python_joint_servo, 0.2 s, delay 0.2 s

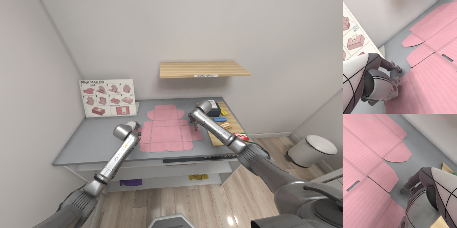R joints 35 30 -33 86 30 -79 36, 699 -246 29, -21 -1 -98, 98 2 -21, 56, tips 11 2 134, 16 100 136, 7 47 80, -11 43 71. L joints 22 17 -28 89 1 -59 35, 704 185 0, 18 -1 -98, -98 6 -18, 0, tips 27 -85 102, 31 -114 134, 5 -44 70, -11 -41 63. Torso joints 776. Base. Head -7 42. Camera 139 -10 680, 73 -9 -68, -12 -99 0
right.servo_j([0.610, 0.528, -0.582, 1.508, 0.517, -1.372, 0.624])
right.gripper.move(0.056)
right.move_thumb(0.011, 0.002, 0.134)
right.move_index(0.016, 0.100, 0.136)
right.move_middle(0.007, 0.047, 0.080)
right.move_ring(-0.011, 0.043, 0.071)
left.servo_j([0.383, 0.305, -0.490, 1.557, 0.012, -1.023, 0.613])
left.gripper.move(0.000)
left.move_thumb(0.027, -0.085, 0.102)
left.move_index(0.031, -0.114, 0.134)
left.move_middle(0.005, -0.044, 0.070)
left.move_ring(-0.011, -0.041, 0.063)
torso.move(0.776)
base.move(0.000, 0.000, 0.000)
head.move(-0.120, 0.739)

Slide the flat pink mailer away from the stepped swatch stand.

right.servo_j([0.608, 0.520, -0.587, 1.486, 0.512, -1.353, 0.620])
right.move_thumb(0.011, 0.001, 0.134)
right.move_middle(0.007, 0.047, 0.081)
right.move_ring(-0.011, 0.043, 0.072)
left.servo_j([0.380, 0.301, -0.492, 1.533, 0.008, -1.002, 0.614])
left.move_index(0.031, -0.120, 0.130)
left.move_middle(0.005, -0.044, 0.069)
head.move(-0.117, 0.740)
